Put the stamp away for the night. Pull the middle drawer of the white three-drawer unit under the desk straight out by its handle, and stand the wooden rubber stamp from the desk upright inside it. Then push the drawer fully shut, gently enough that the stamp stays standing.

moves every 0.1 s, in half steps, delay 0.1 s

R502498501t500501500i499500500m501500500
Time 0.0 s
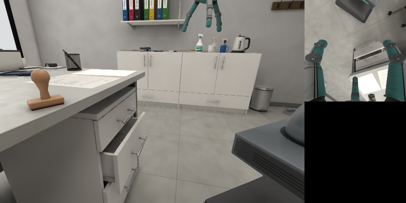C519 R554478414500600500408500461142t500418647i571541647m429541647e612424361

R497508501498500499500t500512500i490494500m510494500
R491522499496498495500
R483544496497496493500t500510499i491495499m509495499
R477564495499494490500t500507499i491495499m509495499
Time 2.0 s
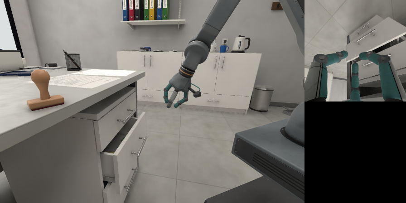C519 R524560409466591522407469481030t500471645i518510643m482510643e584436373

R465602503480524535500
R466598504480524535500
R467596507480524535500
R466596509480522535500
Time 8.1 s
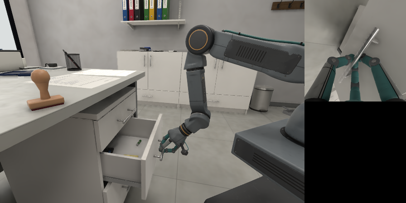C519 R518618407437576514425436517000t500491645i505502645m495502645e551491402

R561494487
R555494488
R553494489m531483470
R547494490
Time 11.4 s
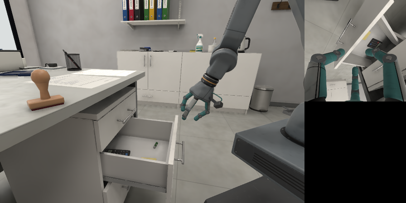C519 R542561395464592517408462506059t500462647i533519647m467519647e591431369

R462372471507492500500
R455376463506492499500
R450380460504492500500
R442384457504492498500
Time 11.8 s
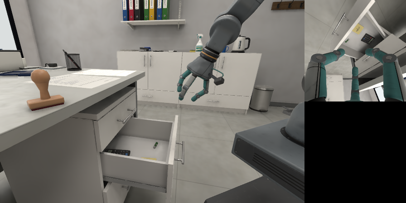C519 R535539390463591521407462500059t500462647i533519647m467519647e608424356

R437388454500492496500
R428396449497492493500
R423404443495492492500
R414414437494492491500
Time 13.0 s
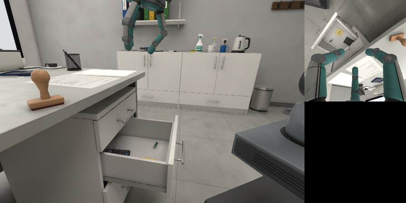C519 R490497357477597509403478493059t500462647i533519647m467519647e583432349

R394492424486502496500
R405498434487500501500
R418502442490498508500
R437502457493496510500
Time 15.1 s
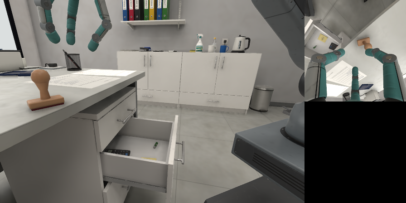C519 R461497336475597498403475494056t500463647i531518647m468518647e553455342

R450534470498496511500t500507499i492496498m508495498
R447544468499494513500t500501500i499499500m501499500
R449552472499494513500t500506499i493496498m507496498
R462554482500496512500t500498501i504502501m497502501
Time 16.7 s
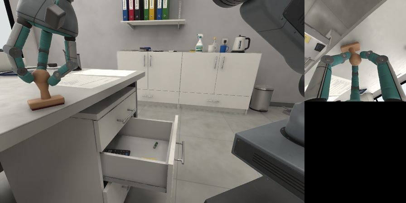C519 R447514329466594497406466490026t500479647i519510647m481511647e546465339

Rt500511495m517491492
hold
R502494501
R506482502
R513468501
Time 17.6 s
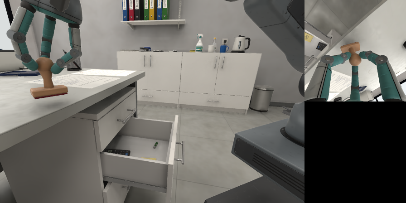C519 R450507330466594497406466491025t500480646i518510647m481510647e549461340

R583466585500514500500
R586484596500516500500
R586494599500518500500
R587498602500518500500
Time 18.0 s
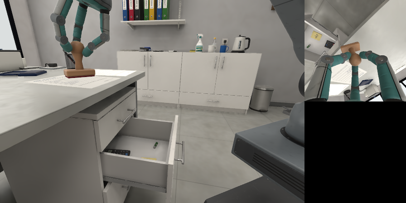C519 R463500343465594499406465498025t500480646i518510647m481510647e563445346

R587498602501520498500
R587498602501520498500
R584502602501522498500
R584506602500522500500
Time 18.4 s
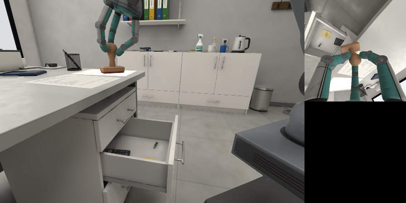C519 R478500361466594503407465508025t500480646i518510647m481510647e578435352

R582514601500524500500
R582520601500524500500
R578532601501524498500
R574544598501524498500i483492492
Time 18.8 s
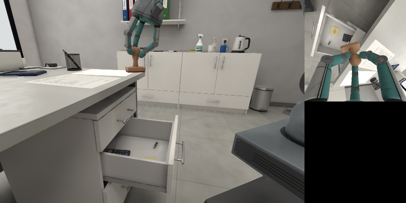C519 R492502379466594508409465521025t500480646i518510647m481510647e589430356

R568560594501524498500
R561572590500524500500
R550586580500522500500
R543596573500518500500
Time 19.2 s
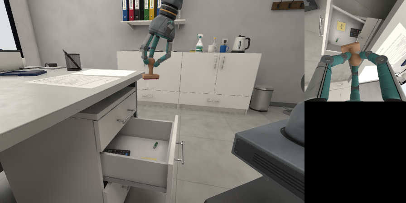C519 R504512396468594512413466534025t500480646i518510647m481510647e594429360

R532608561501516498500
R523614553501512498500
R514620545501510498500
R507624538500508500500
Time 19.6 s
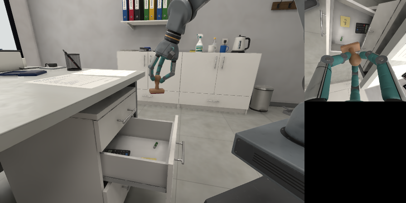C519 R510531407470594515416466543025t500480646i518510647m481510647e589431367

R500626529
R495626523502504501500
R490626520
R484626518
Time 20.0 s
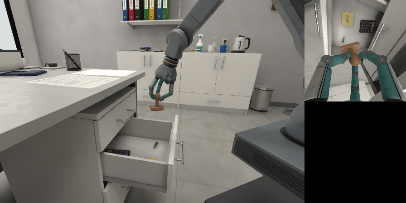C519 R510553413471594516418466546025t500480646i518510647m481510647e578439375

R481626519
R476626518
R473624520
R470622521
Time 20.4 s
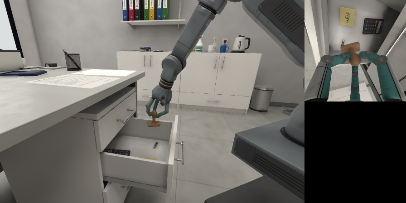C519 R506576416471594517418466546025t500480646i518510647m481510647e565453383

R467616521499502502500
R468610520
R470596516
R476582515
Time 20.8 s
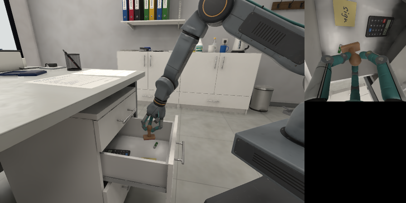C519 R501597420471594517419466547025t500480646i518510647m481510647e554470390

R480564513
R485552509
R487542506
R490532505
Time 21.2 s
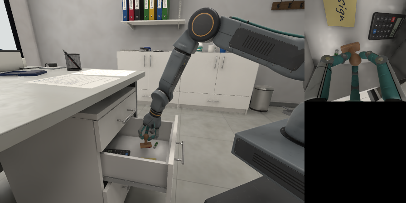C519 R497610423471594517419466547025t500480646i518510647m481510647e548482393

R493518503t500511495m517492492
hold
hold
hold
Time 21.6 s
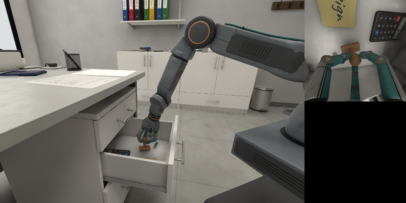C519 R495615423470594517419466547025t500480646i518510647m481510647e547487394

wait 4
R500500500
R500504500
R500508500
R500510500
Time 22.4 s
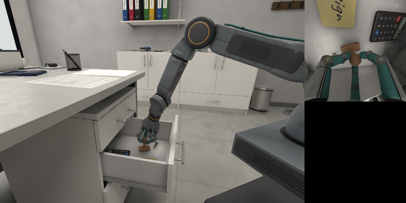C519 R495615423470594517419466547025t500480646i518510647m481510647e547487394

R501512498
R503512499
R503512499
R503514499
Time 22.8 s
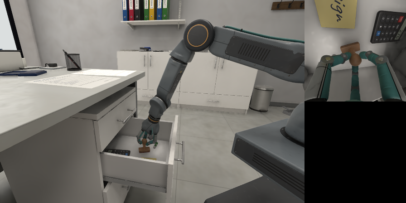C519 R495617423470594517419466547025t500481646i518510647m481511647e546489394

R503496499
hold
hold
hold
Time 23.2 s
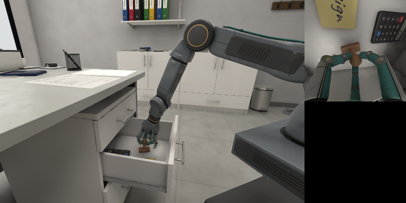C519 R495617423470594517419466547024t500481645i518510647m481511647e546489394

hold
hold
R500498500t500505498i491496496m509496496
R500500500t500501500i499500500m501500500
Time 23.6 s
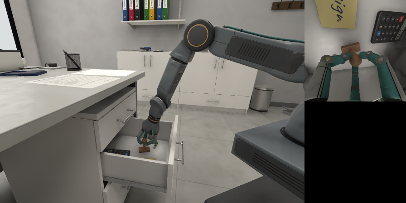C519 R495617423470594517419466547024t500481645i518510647m481511647e546489394

Rt500498500i502501500m498501500
Rt500496500i503502500m497502500
Rt500488500i509505499m492504499
Ri510506499m491505499
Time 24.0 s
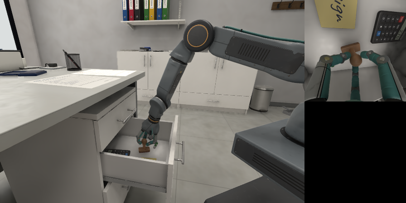C519 R495618423470594517419466547031t500478646i521512647m479513647e546489394

Rt500492501i507504500m494503500
Ri503501500
R504490498
R509474497
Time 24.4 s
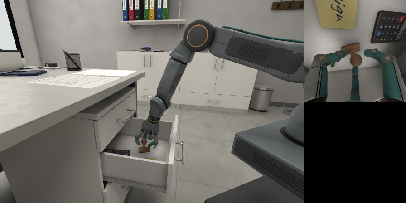C519 R495618423470594517419466547049t500468647i529517647m471517647e546489394

R515452491
R522430488
R530410484502500501500t500503499i496498499m503498499
R536392481503498502500t500510497i488493496m512493496
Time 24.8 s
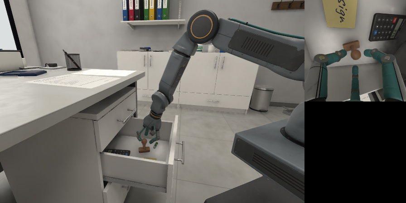C519 R497609421470594517419466547049t500467647i529516647m471517647e548483393

R543380478506496506500t500504499i495498499m505497499
R551378473511494509500t500509497i489494496m512493496
R566386469513492509500t500495502i505503502m495503502
R582402462512490508500
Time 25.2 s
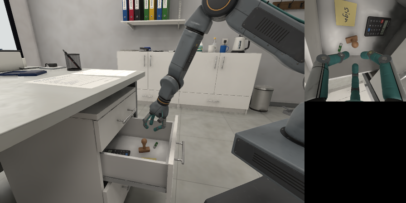C519 R505589417466592520419460543028t500476644i519511644m482511644e557464387

R598422459509490504500
R613448454507492500500
R621470452505494496500
R626490453502494494500
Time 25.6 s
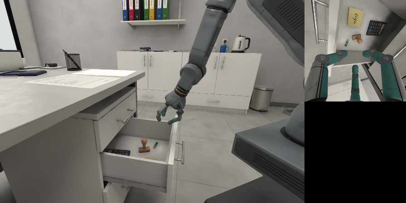C519 R522576410462589524418456536044t500469647i526515646m474515646e569448381

R622514455498494492500
R613542459495494490500
R589574465493494488500
R560602477494490494500
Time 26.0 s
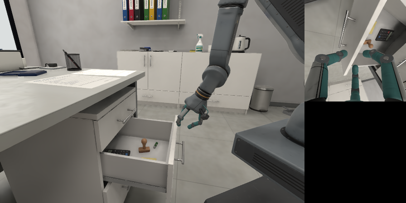C519 R543580402466591522415460533044t500469647i526515646m474515646e575444381

R533618490497486505500
R516618498501482520500
R504606500503480533500
R493592503502482537500
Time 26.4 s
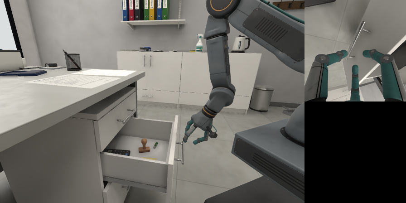C519 R548600400460590517414457526044t500469647i526515646m474515646e564462396

R483578504502486537500
R475564505503490533500
R471550508504492524500t500505500i496498500m504498500
R471538508503494514500
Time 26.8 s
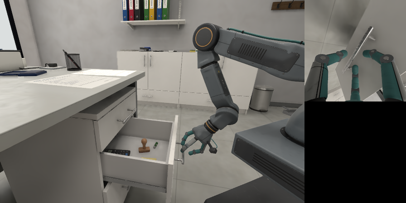C519 R545613401441580514423439519044t500469647i526515646m474515646e560488412

R480526506503496507500t500505500i496498500m504498500
Rt500505500i496498500m504498500
Rt500505500i496498500m504498500
Rt500505500i496498500m504498500
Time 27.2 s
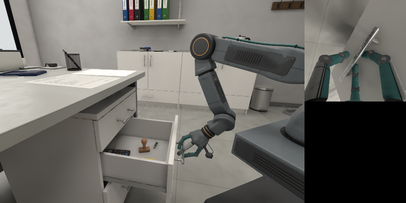C519 R541617402438577514425436516032t500477647i521512646m479513646e559497414

R500498500t500505500i496498500m504497500
Rt500505500i496498500m504497500
Rt500505500i496497500m504497500
Rt500505500i496497500m504498500
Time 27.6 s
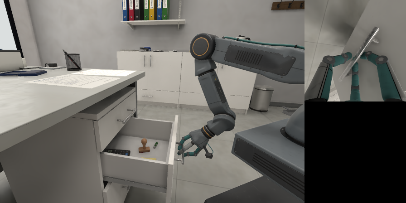C519 R541617402438577514425436516021t500483647i516510646m484509646e559497414

Rt500505500i496497500m504498500
Rt500505500i496498500m504498500
Rt500505500i496498500m504498500
Rt500500499i496498500m504497500
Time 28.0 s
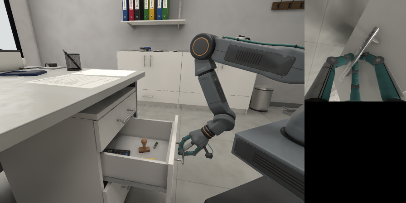C519 R541617402438577514425436516010t500488647i512507647m488507647e559497414

Ri496497500m504497500
Ri495497500m505497500
Ri495497500m505497500
Ri498499499m502499499
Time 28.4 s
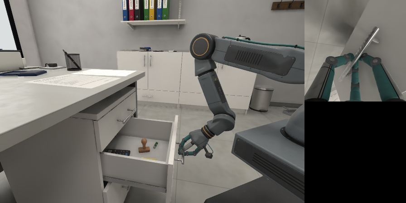C519 R541617402437577514425436516005t500487646i508505647m492505647e559497414

Rt500511495i486491490m515492490
Rt500522487i474485477m527485477
Rt500528481i467481467m533481467
Ri468483469
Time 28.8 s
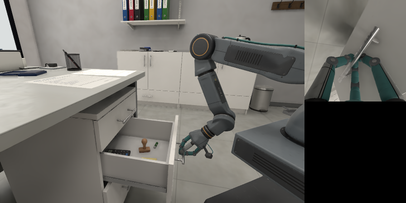C519 R541618402438577514425436516000t500490645i505502645m495502645e559497414

R498496499m531483470
R497494501
R492494502
R489494502
R483494504
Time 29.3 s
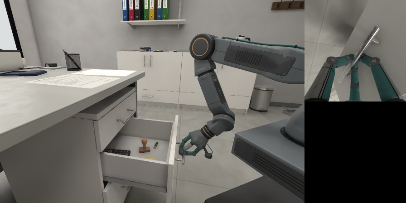C519 R541618402438577514425436516000t500490645i505501644m495501644e559497414

R479494503
R475494505
R470494506
R467494507
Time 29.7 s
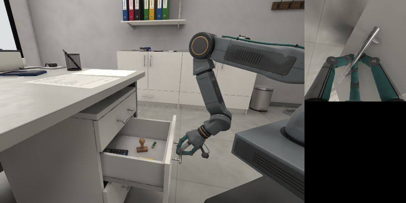C519 R537618403437577514425436516000t500490645i505501644m495501644e557496412

R461494508
R459494509
R453494510
R447494511
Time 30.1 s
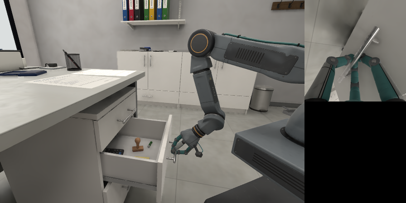C519 R530618404437577514425436516000t500490645i505501644m495501644e555494408

R445494512
R439494513
R436494514
R431494515
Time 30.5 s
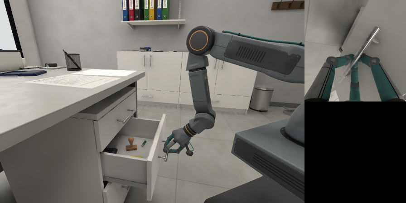C519 R521618406437577514425436516000t500490645i505501644m495501644e552492404

R427494517
R425494516
R427494517
R431494515
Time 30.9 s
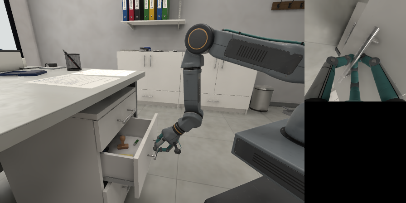C519 R508618409438577514425436516000t500490645i505501644m495501644e549491399

R436494514
R439494513
R445494512
R447494511
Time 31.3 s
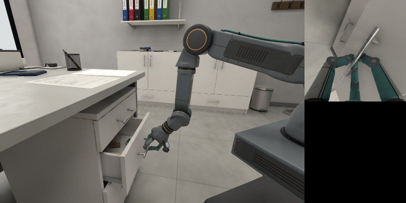C519 R496618412438577514425436516000t500490645i505501644m495501644e547492396

R453494510
R459494509
R461494508
R467494507
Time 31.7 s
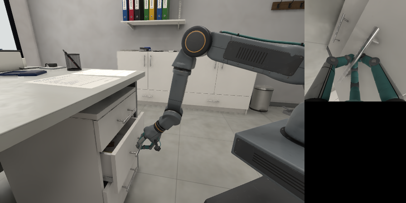C519 R487618414438577514425436516000t500490645i505501644m495501644e545494395

R470494506
R473494504
R476494504
R478494505
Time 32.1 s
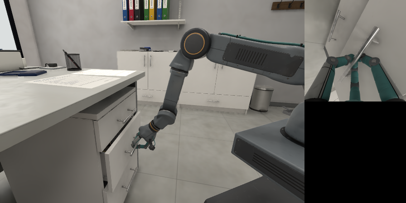C519 R482618415438577514425436516000t500490645i505501644m495501644e544495394

R478494505
R481494504
R489494502
R503494499
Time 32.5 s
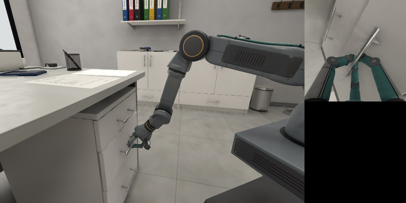C519 R476618416437576514425435516000t500491645i505502644m495502645e543497393

R501494498t500525483i470483471
Rt500515489i480489482m521489482
R504496498t500495498i502503497m498503497
Rt500481502i520513502m481513502
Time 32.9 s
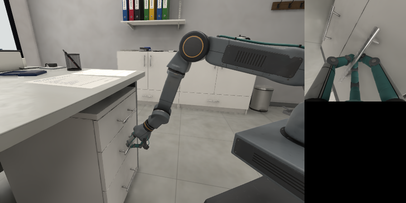C519 R476618417437577514425436516000t500491645i505501644m495501645e543497393

Rt500479502i521514503m479514503
Rt500483502
Rt500494501
hold
